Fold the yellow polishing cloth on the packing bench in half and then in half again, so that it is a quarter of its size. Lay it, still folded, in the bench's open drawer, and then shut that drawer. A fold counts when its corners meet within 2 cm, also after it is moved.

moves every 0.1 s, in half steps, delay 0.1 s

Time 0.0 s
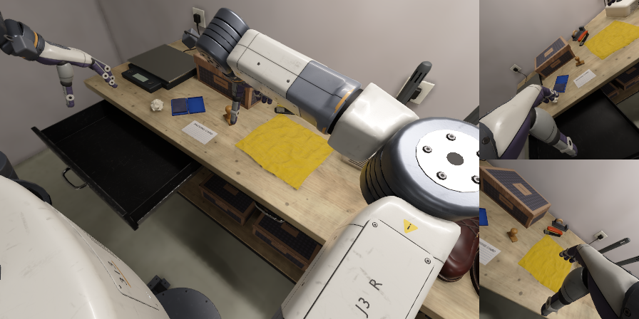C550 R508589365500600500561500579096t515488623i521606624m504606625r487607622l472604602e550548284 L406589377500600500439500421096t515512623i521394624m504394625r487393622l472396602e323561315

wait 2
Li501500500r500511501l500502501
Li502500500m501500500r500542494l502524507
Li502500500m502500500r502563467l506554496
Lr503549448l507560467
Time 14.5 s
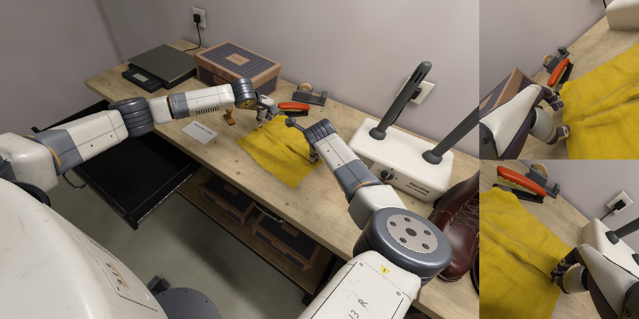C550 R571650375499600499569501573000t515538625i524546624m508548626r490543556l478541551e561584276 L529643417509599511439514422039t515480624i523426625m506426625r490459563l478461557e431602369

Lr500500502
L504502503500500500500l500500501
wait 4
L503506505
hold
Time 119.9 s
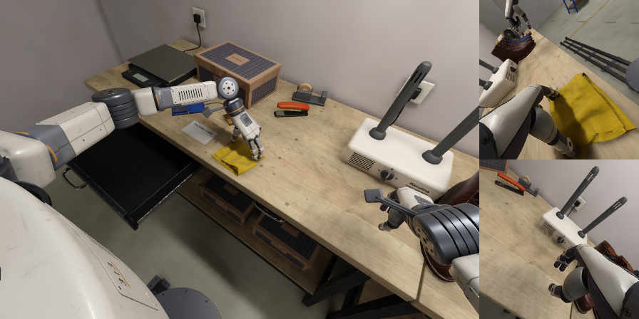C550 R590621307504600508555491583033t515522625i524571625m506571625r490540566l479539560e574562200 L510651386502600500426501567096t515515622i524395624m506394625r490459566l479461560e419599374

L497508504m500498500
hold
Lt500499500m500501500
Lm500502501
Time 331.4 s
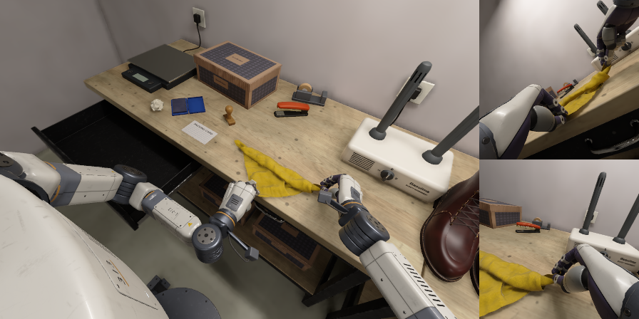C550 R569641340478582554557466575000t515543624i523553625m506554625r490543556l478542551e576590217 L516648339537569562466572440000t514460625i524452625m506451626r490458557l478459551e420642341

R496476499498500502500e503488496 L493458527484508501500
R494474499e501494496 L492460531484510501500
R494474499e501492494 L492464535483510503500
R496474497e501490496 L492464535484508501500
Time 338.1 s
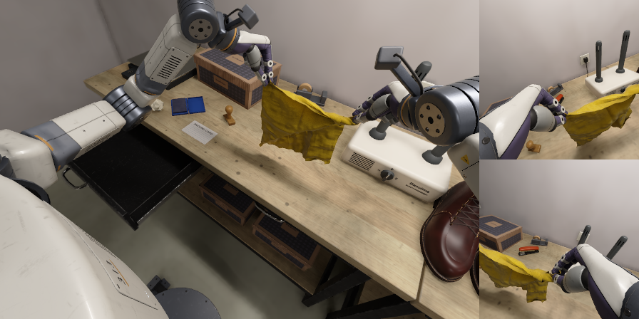C550 R567577343474588539560483578000t515543624i523553625m506554625r490543556l478542551e577559225 L520577380540591490440517422000t514460625i524452625m506451626r489457556l478458551e427597372

R491498503497516526500 L491502506498498500500
R485496503496520532500 L486502508
R479496502496520534500 L486502510500496500500
R473494505496518534500 L482502511
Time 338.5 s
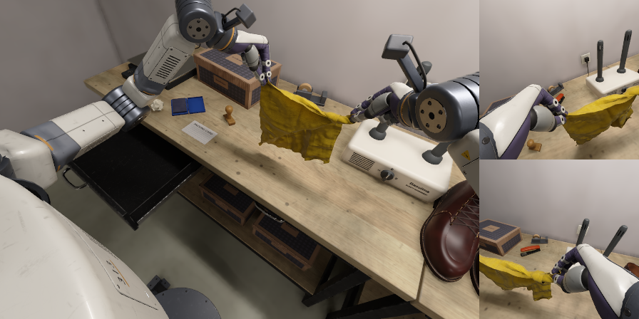C550 R565576344465585540568493573000t515543624i523553625m506554625r490543556l478542551e577559226 L518577380540591490441517421000t514460625i524452625m506451626r489457556l478458551e426597372

R469494505496516534500 L475504514500496500500
R464492506496514534500 L473504515500494500500
R462492507494514535500 L471504515500494500500
R460492507494514535500 L471502515500494500500
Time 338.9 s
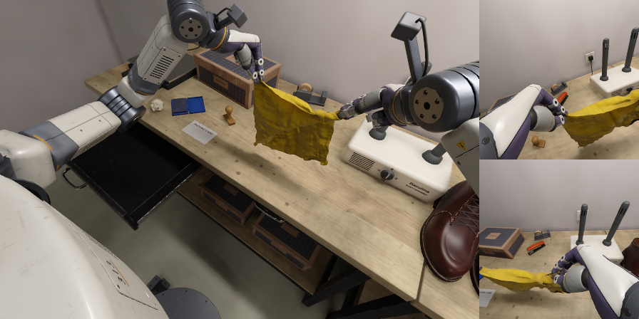C550 R558575345451575543576513563000t515543623i523554625m506554625r490543556l478542551e577558228 L514578383540591491443517419000t514460625i524452625m506451626r489457556l478458551e422598373

R458492507494514535500 L471504517500494500500
R458492507492514535500 L471504517500494502500
R458492507492514535500 L471504517500494502500
R460492505492514535500 L471502517500494500500
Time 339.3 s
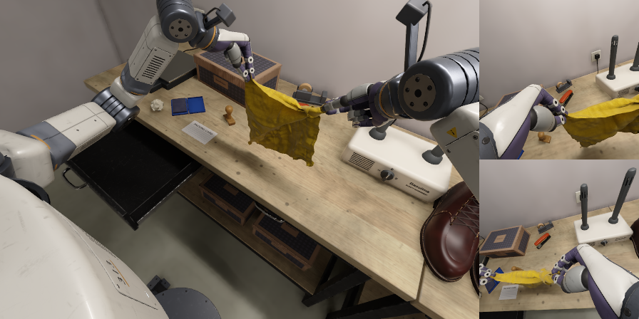C550 R549572346437563546576536554000t515543623i523554625m506554625r490543556l478542551e577557232 L507579387540591493447517417000t514460625i524452625m506451626r489457556l478458551e417600373

R460494505490514533500 L473504513
R465494504490516533500e498492512 L476502512500496500500
R471496503488516532500e496488509 L477502512500496500500
R479498502488518530500e499496508 L484502511500496500500
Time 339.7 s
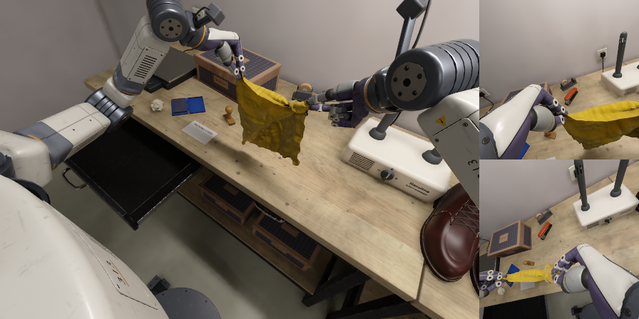C550 R541570348429550550570558543000t515543623i523554625m506554625r490543556l478542551e576557235 L502579390541591494450517415000t514460625i524452625m506451626r489457556l478458551e412600374

R484498501486520530500e499500508 L491502506
R488498500486520530500e499498506 L493500503
R494500499487520528500 L493502503500498500500
R496500499487520528500
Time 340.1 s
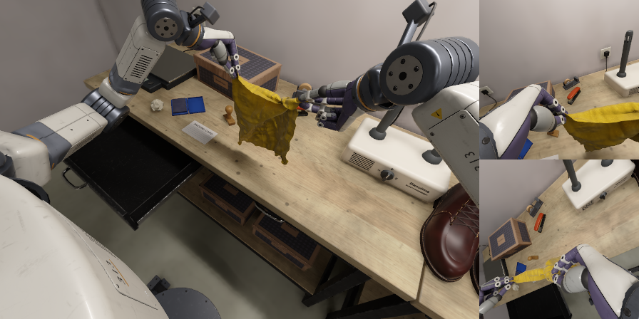C550 R537570348426538556559576527000t516543623i523554625m506554625r490543556l478542551e576556237 L499580392541591495451517414000t514460625i524452625m506451626r489457556l478458551e410601374

R496502499485522528500
R498502500485522528500
R500502498485522528500
R500502498485520528500
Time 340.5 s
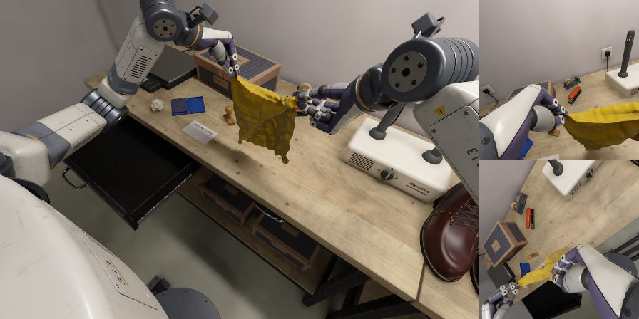C550 R536569348429529564546588510000t516543623i523554625m506554625r490543556l478542551e576556237 L498580392541591496452517414000t514460625i524452625m506451626r489457556l478458551e410601374

R500502498485520528500
R498502498485520528500
R498502498487522528500
R498500498487522528500
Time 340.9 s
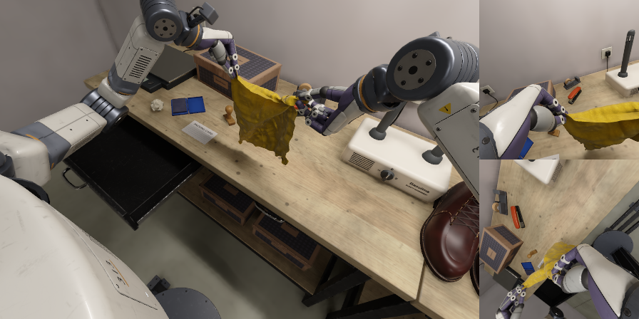C550 R536570348434523571527596494000t516543623i523554625m506554625r490543556l478542551e576556237 L498580392541591496452517414000t514460625i524452625m506451626r489457556l478458551e410601374

R498502498485520528500
R500502500485518530500
R498502500486518530500
R498500500487520528500e501500496
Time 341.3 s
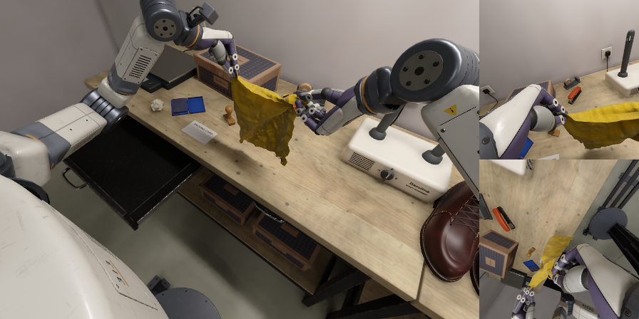C550 R536570348441518579505598481000t516543623i523554625m506554625r490543556l478542551e576557237 L498580392541591496452517414000t514460625i524452625m506451626r489457556l478458551e410601374

R498500498485520528500
R498498498485518530500
R498500498486518530500
R498500500486518530500
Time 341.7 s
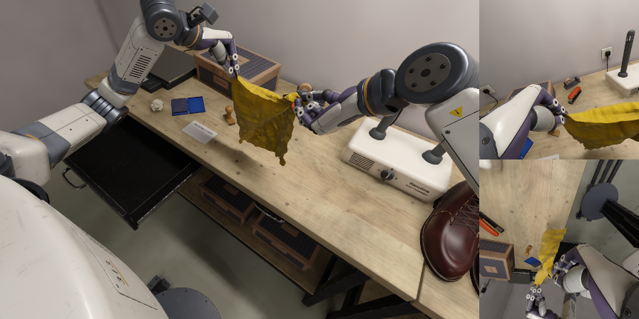C550 R536570348449515585481594472000t516543623i523554625m506554625r490543556l478542551e576558236 L498580392541591496452517414000t514460625i524452625m506451626r489457556l478458551e410601374

R498500500485518530500
R500500500485518530500
R498500498486518530500
R498500498486518530500
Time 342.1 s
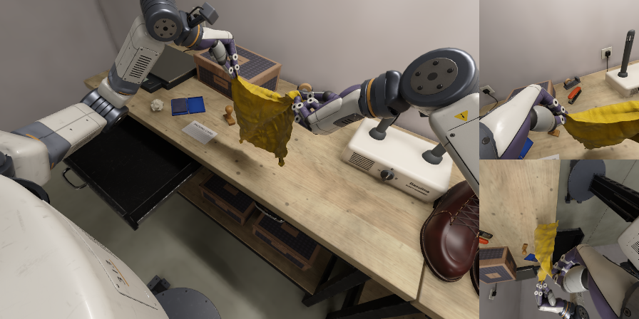C550 R536570348458514590457584466000t516543623i523554625m506554625r490543556l478542551e577559236 L498580392541591496452517414000t514460625i524452625m506451626r489457556l478458551e410601374

R498500500484516532500e501502496
R498500500484516532500
R498498500486516530500
R498500500485516530500
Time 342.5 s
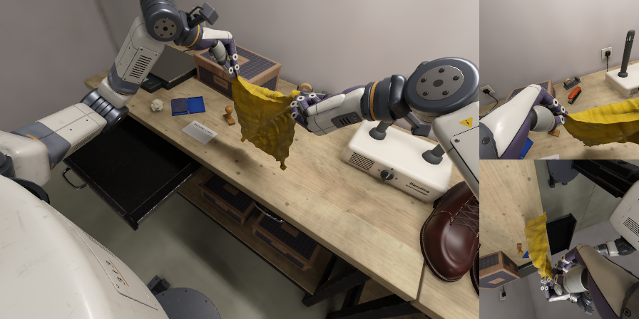C550 R536570348466516593435568465000t516543623i523554625m506553625r490543556l478542551e577560234 L498580392541591496452517414000t514460625i524452625m506451626r489457556l478458551e410601374

R498500500484516532500
R500500500484516532500
R500500500487514528500
R500500500493510519500
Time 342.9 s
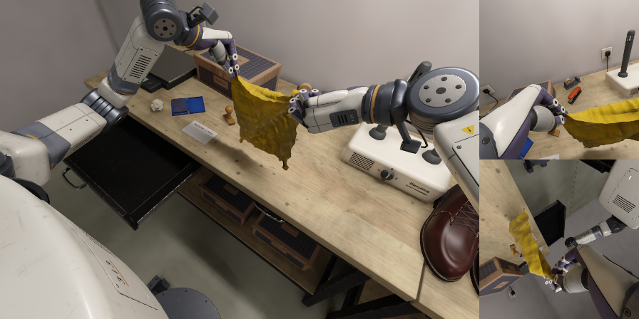C550 R536570348473520594418547467000t516543623i523554625m506553625r490543556l478542551e577562233 L498580392541591496452517414000t514460625i524452625m506451626r489457556l478458551e410601374

R498500500
hold
hold
R500500500
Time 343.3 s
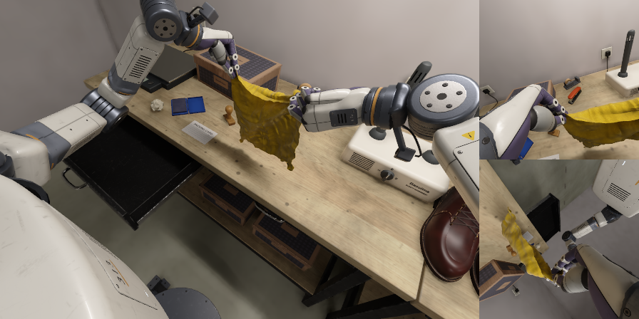C550 R536570348476521595413539470000t516543623i523554625m506553625r490543556l478542551e578563232 L498580392541591496452517414000t514460625i524452625m506451626r489457556l478458551e410601374

hold
hold
hold
hold
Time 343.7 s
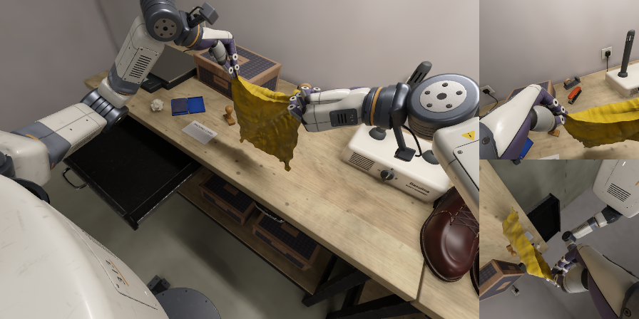C550 R536570348476521595413539469000t516543623i523554625m506553625r490543556l478542551e578563232 L498580392541591496452517414000t514460625i524452625m506451626r489457556l478458551e410601374

hold
R500500500492506511500
R498498500486512524500 L498498500500502500500
R498498500484514532500
R500498500484514532500
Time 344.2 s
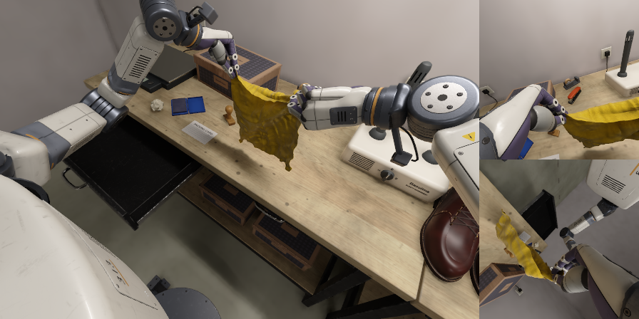C550 R536569348479525595408527472000t516543623i523554625m506553625r490543556l478542551e578563232 L498580392541591495451517414000t514460625i524452625m506451626r489457556l478458551e410601374

R500498500484514532500
R500500500484514532500
R500500500486514532500
R500498500486514532500
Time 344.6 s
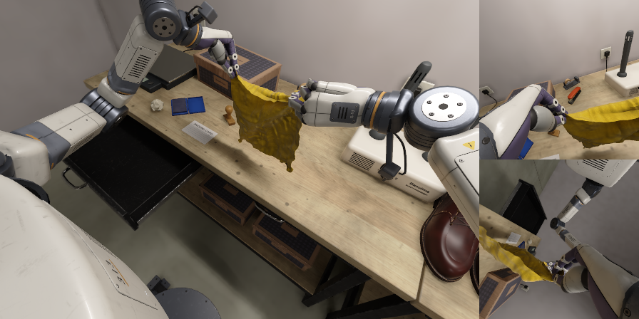C550 R536570348482531593402502480000t516543623i523554625m506553625r490543556l478542551e578565231 L498579392541591495451517414000t514460625i524452625m506451626r489457556l478458551e409601374

R498498500484514532500
R500498500484514532500m500496498
R500498500484514532500e500496490
R500498500484514532500
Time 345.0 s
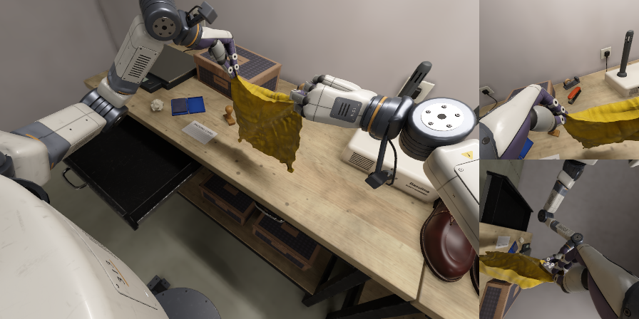C550 R536570348483538591403477492000t516543623i523554625m506553625r490543556l478542551e578566229 L498579392541591495451517414000t514460625i524452625m506451626r489457556l478458551e409601374

R500498500484514532500
R500498500484514532500
R500500502484514532500
R500500502484514532500
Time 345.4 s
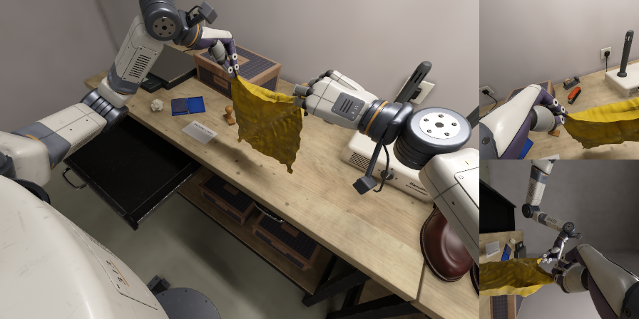C550 R536569348483544588411455505000t516543623i523554625m506553625r490543556l478542551e578566227 L498579392541591495451517414000t514460625i524452625m506451626r489457556l478458551e410601374

R500500500484514532500
R500498500485514530500
R502498500485514530500
R502498500484514532500
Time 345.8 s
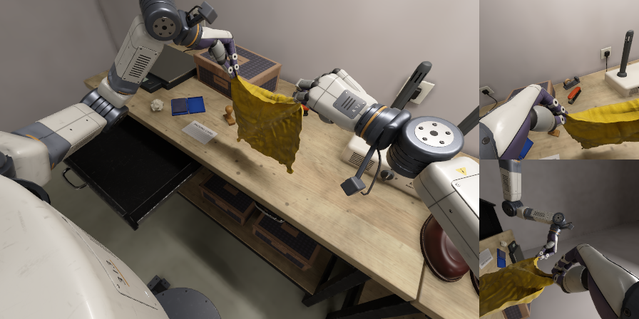C550 R536569348481551584424438520000t516543623i523554625m506553625r490543556l478542551e578566225 L498579392541591495451517414000t514460625i524452625m506451626r489457556l478458551e410601374

R500498500484514532500
R500498502484514532500
R500498502483516529500
R502500500483516529500
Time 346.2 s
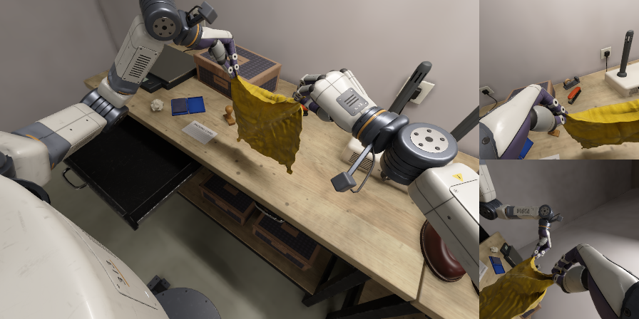C550 R536569348477556580443426535000t516543623i523554625m506553625r490543556l478542551e578566223 L498579392541591495451517414000t514460625i524452625m506451626r489457556l478458551e410601374

R502498500483516529500 L500500500
R500500500483516529500
R500498500483516529500
R500500500481516529500
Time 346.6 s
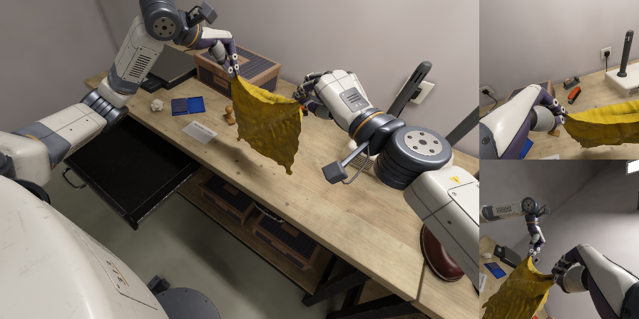C550 R536569348474561575465421551000t516543623i523554625m506553625r490543556l478542551e578562221 L498580392541591495451517414000t514460625i524452625m506451626r489457556l478458551e410601374

R502498502481516527500
R500498502481516527500
R500498502479518527500
R500500502477518526500
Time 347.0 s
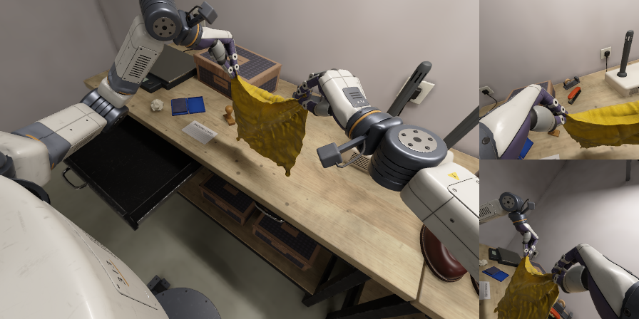C550 R536569348469565570488425565000t516543623i523554626m506553624r490543556l478542551e576555221 L498580392541591495451517414000t514460625i524452625m506451626r489457556l478458551e410601374

R500498502477518524500
R500498502478520522500
R500498500478522522500
R500500500476522520500
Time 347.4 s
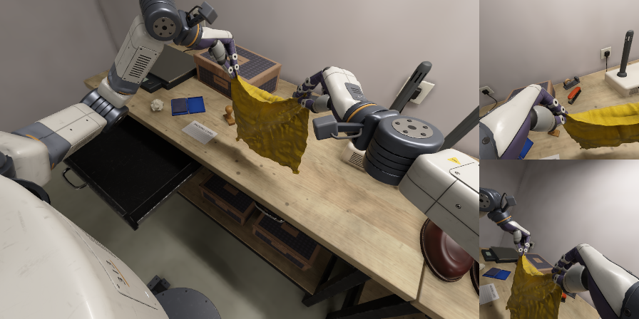C550 R536569348466570563510436576000t516543623i523554626m506553624r490543556l478542551e573543221 L498580392541591495451517414000t514460625i524452625m506451626r489457556l478458551e410601374

R500500502476520520500
R499498504474522518500
R500498502475524516500
R500498502475524514500
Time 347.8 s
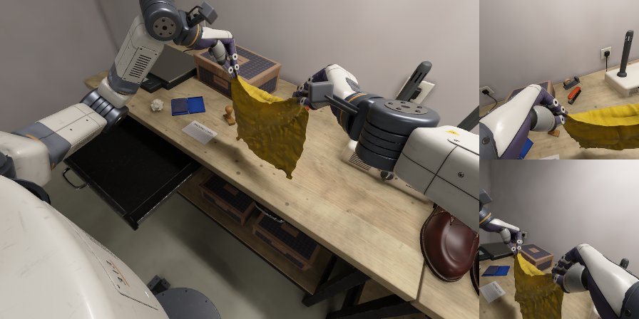C550 R536569348465575556531453583000t516543623i523554626m506553624r490543556l478542551e565527223 L498580392541591495451517414000t514460625i524452625m506451626r489457556l478458551e410601374

R500498502477522512500e427418523
R502496502480520509500e444442520
R500498500480520509500e459462515
R500500500478524508500e465470516
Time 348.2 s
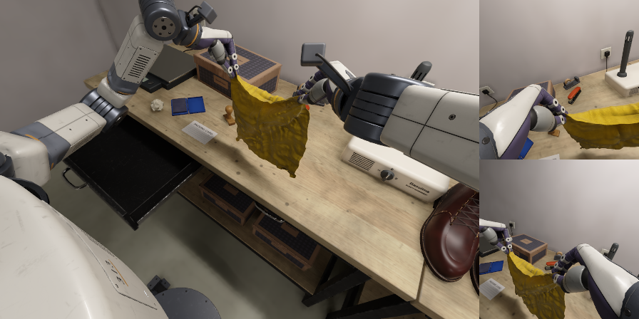C550 R536569348467581549548469582000t517544623i523554626m506553624r490543556l478542551e551511228 L498579392541591495451517414000t514460625i524452625m506451626r489457556l478458551e410601374

R500502500479524506500e477482514
R498500500487514504500
hold
hold
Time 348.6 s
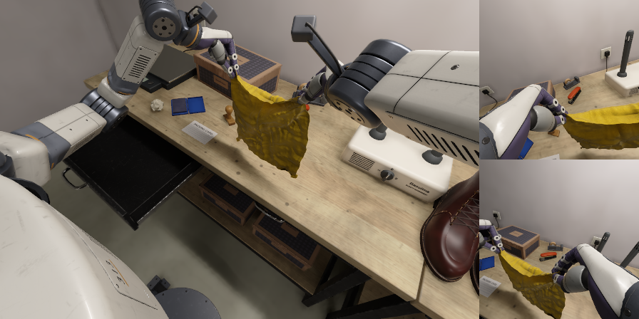C550 R536569348470585543559481578000t517544623i523554626m506553624r490543556l478542551e546507230 L498580392541591495451517414000t514460625i524452625m506451626r489457556l478458551e409601374

hold
hold
R498500500
hold
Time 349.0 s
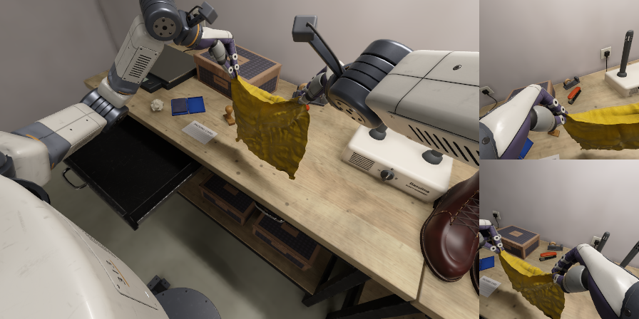C550 R536569348470585544559481578000t517544623i523554626m506553624r490543556l478542551e546507230 L498580392541591495451517414000t514460625i524452625m506451626r489457556l478458551e410601374

hold
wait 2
Re513510498
Re540532495
Re558552494
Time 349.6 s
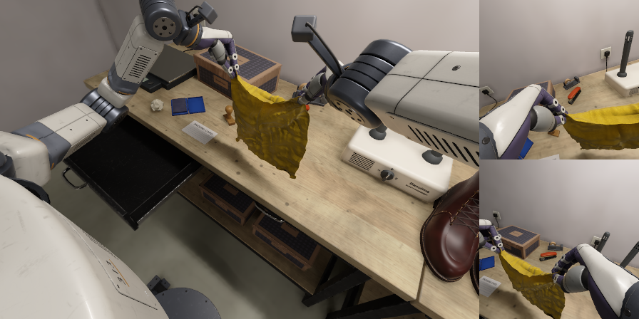C550 R536569348470585543559481578000t517544623i523554626m506553624r490543556l478542551e547507230 L498579392541591495451517414000t514460625i524452625m506451626r489457556l478458551e410601374

R502502500e560560496
Re557564500
Re551564501
Re546564504
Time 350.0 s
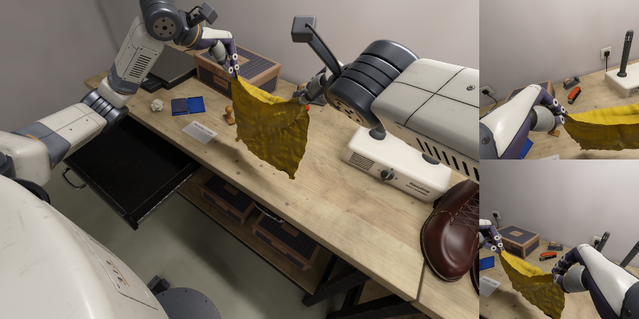C550 R536569348470585543559481578000t517544623i523554626m506553624r490543556l478542551e559519229 L498580392541591495451517414000t514460625i524452625m506451626r489457556l478458551e409601374

Re541564507
Re537564511
Re534566512
Re530564514
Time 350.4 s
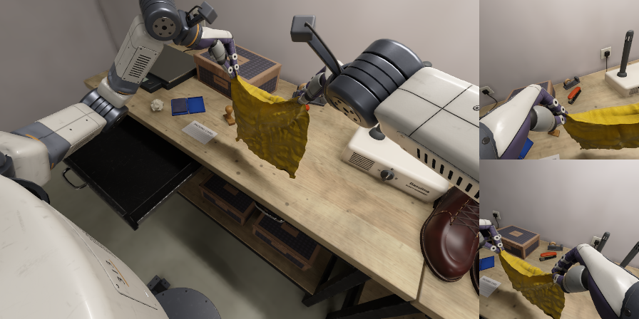C550 R536569348470585543559481578000t517544623i523554626m506553624r490543556l478542551e568532230 L498580392541591495451517414000t514460625i524452625m506451626r489457556l478458551e409601374

Re525562517
R500500500e521562518
Re514546515
hold
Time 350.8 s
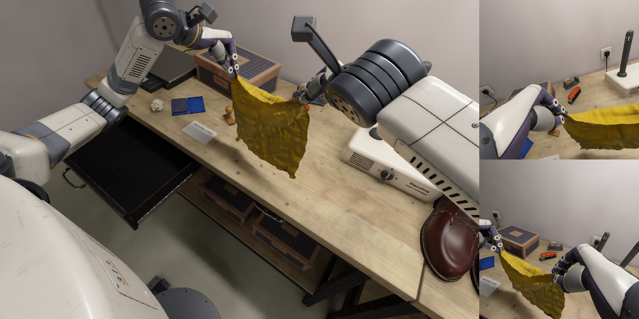C550 R536569348470585543559481578000t517544623i523554626m506553624r490543556l478542551e574546234 L498580392541591495451517414000t514460625i524452625m506451626r489457556l478458551e409601374

hold
hold
R500504490498500502500 L496500489500502502500
R503510482494500501500 L490498476499504504500
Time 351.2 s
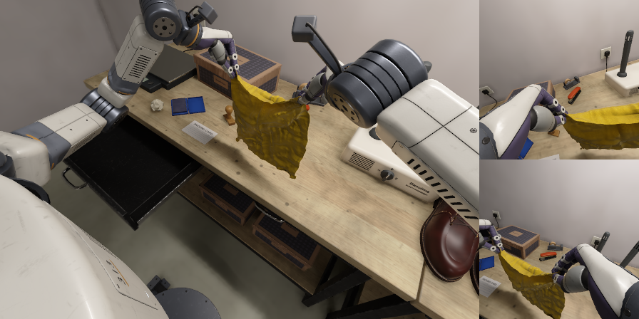C550 R536569348470585543559481578000t517544623i523554626m506553624r490543556l478542551e574548234 L498580392541591495451517414000t514460625i524452625m506451626r489457556l478458551e409601374

R505514472492500499500 L484496463497506504500
R506518465490502498500 L482496452497508506500e491494503
R507520461490502498500 L479498447497508506500e491492503
R507520461490502498500 L479496447497510506500e485484505
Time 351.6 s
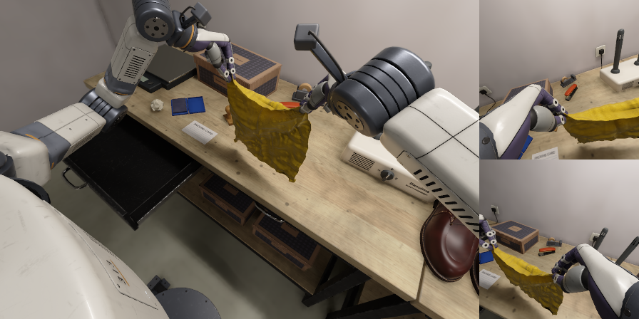C550 R537572343470587539560485579000t517544623i523554626m506553624r490543556l478542551e575549231 L495579385538592492447515416000t514460625i524452625m506451626r489457556l478458551e409600374

R507520463490502498500 L479496449495510505500e476476508
R506520465490502498500 L480496452495508505500e474470510
R505516472490500498500 L485498461497506506500e478474508
R504510480 L488498474497506504500e483480505
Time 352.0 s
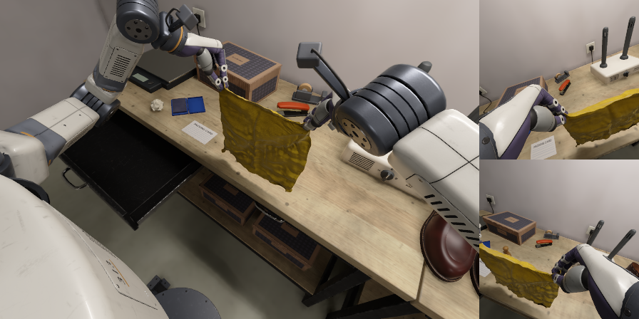C550 R539577334472590534560490579000t517544623i523554626m506553624r490543556l478542551e575550225 L491578374534593488442511419000t514460625i524452625m506451626r489457556l478458551e404596375

R502506490496500499500 L494500487
R501504496
hold
hold
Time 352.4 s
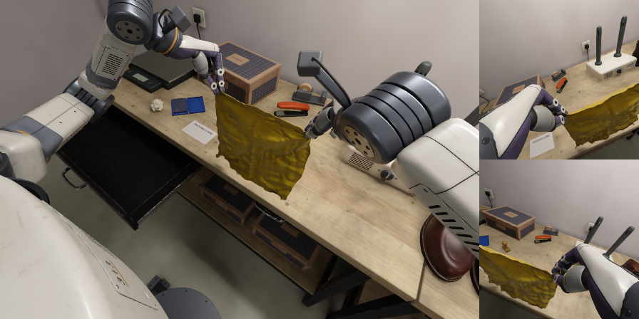C550 R539578331472591531560492579000t517544623i523554626m506553624r490543556l478542551e575550223 L489578370532594486440509421000t514460625i524452625m506451626r489457556l478458551e402594376

hold
hold
hold
hold
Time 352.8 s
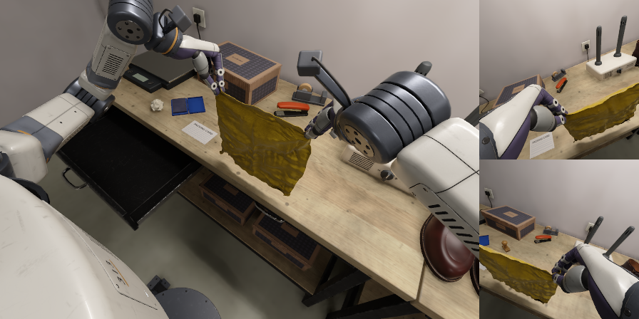C550 R539578331472591531560492579000t517544623i523554626m506553624r490543556l478542551e575550223 L489578370532594486440509421000t514460625i524452625m506451626r489457556l478458551e402594376

hold
hold
hold
R494502489 L492502488500500502500e485488503
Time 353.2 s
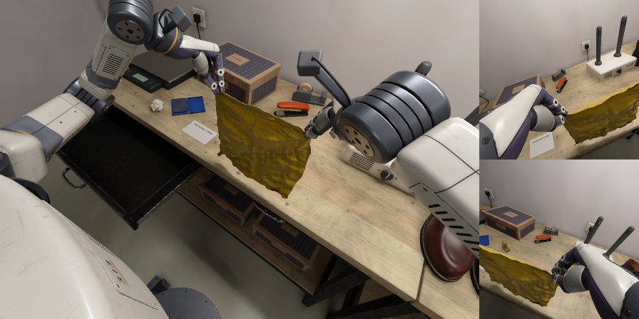C550 R539578332472591531560492579000t517544623i523554626m506553624r490543556l478542551e575550223 L489578370532594486440509421000t514460625i524452625m506451626r489457556l478458551e402594376

R484506477498500500500 L484506477e473480503
R474512465 L474510463500500502500e471486501
R467518458496500501500 L468516454497500504500e465486500
R469534458 L469530456497500504500e456486498
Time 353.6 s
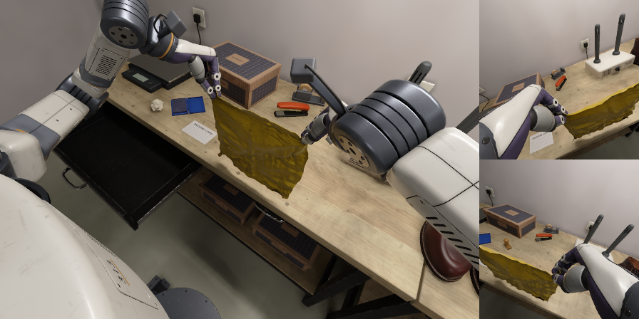C550 R536580327472591530560492579000t517544623i523554626m506553624r490543556l478542551e575550221 L486580365531594486440508421000t514460625i524452625m506451626r489457556l478458551e398591376

R474546465496500501500 L474546465497500504500
R482560478496500501500 L482560476497500506500
R492566490496500501500 L492566488495500505500
R497570495496500501500 L497570495
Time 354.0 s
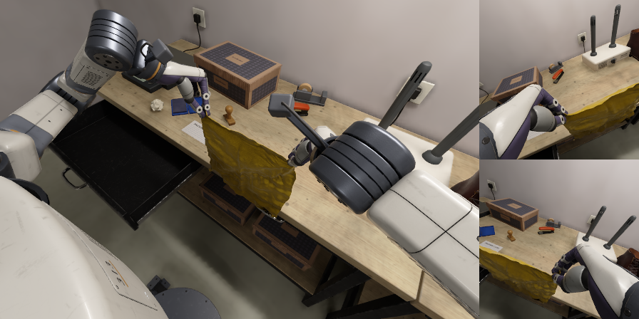C550 R530589320472592527561495579000t517544623i523554626m506553624r490543556l478542551e576553218 L481589357529595484440505420000t514460625i524452625m506451626r489457556l478458551e390592375

R497570495496500501500 L497570495497502504500
R497566495496500501500 L495564495
R497560495496500501500e503518507 L497558495499500504500
R498546498 L498548498497500504500
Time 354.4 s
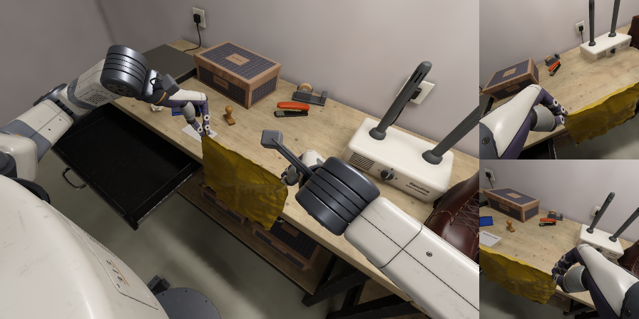C550 R529603319471592525561498580000t517544623i523554626m506553624r490543556l478542551e577559219 L480603356526595482439502421000t514460625i524452625m506451626r489457556l478458551e384599372

R500536500498500500500 L500538500
R505528507 L504528509500500502500
R511528516 L511528516502500500500e501520492
R520536526500500498500 L520536526502500500500e506528491
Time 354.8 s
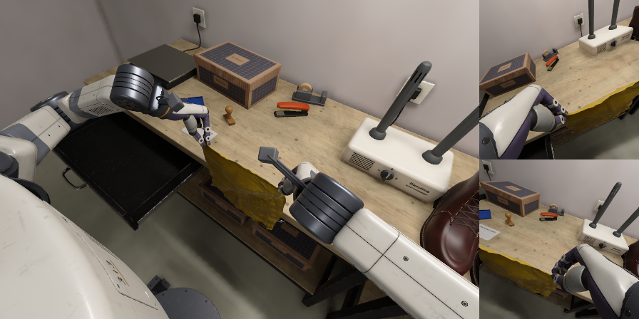C550 R529612319470593523561499580000t517544623i523554626m506553624r490543556l478542551e578562220 L480611357524595481439500421000t514460625i524452625m506451626r489457556l478458551e382602370

R527546533501500496500 L525546533504500501500e504526491
R528550536 L528550536
R530550538501502496500 L528550538504498499500
R530548538 L530550538
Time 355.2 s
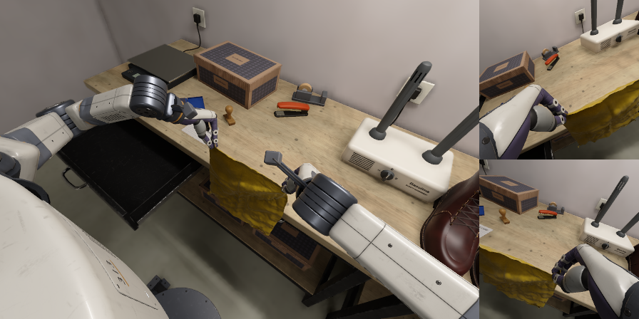C550 R534620325472593523560499580000t517544623i523555626m506553624r490543556l478542551e578566225 L485620363524596483439501421000t514460625i524452625m506451626r489457556l478458551e383607368

R531546540501500496500 L531548540504500499500
R535542543501500496500e498514532 L533542544
R536538547e498510534 L534538549504500501500
R538532549503500496500e498512532 L538532549
